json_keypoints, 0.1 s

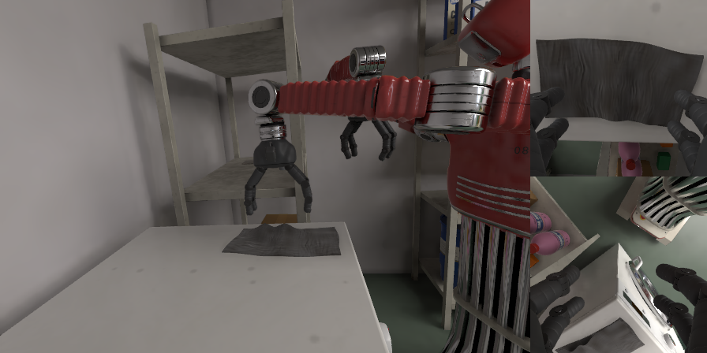R 362 -159 1007, 0 -1 -100, -54 84 -1, 76, tips 18 -46 146, 18 46 147, -18 46 147, -18 -46 147. L 646 -65 932, 2 8 -100, 93 -37 -1, 110, tips 18 64 147, 18 -62 146, -18 -63 146, -18 63 147. Camera 790 500 1130, -20 -96 -21, -97 22 -9
{"right": {"points": [361.7, -157.8, 1126.8, 388.0, -198.9, 1007.1, 335.8, -118.3, 1006.5], "thumb": [18.4, -46.3, 146.5], "index": [18.4, 45.8, 146.9], "middle": [-18.4, 45.7, 146.9], "ring": [-18.4, -46.3, 146.8]}, "left": {"points": [643.3, -74.8, 1051.8, 706.5, -89.3, 931.6, 585.5, -40.9, 932.9], "thumb": [18.4, 63.8, 146.9], "index": [18.4, -62.5, 146.4], "middle": [-18.4, -62.5, 146.4], "ring": [-18.4, 62.7, 146.7]}}

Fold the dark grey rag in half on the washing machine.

{"right": {"points": [361.7, -157.5, 1126.9, 388.0, -198.5, 1007.2, 335.8, -118.0, 1006.6], "thumb": [18.4, -46.4, 146.5], "index": [18.4, 45.7, 146.9], "middle": [-18.4, 45.9, 146.6], "ring": [-18.4, -45.9, 146.8]}, "left": {"points": [649.4, -81.4, 1015.5, 708.8, -102.5, 895.3, 591.0, -55.3, 895.8], "thumb": [18.4, 61.8, 146.9], "index": [18.4, -60.5, 146.4], "middle": [-18.4, -61.5, 146.4], "ring": [-18.4, 60.8, 146.7]}}
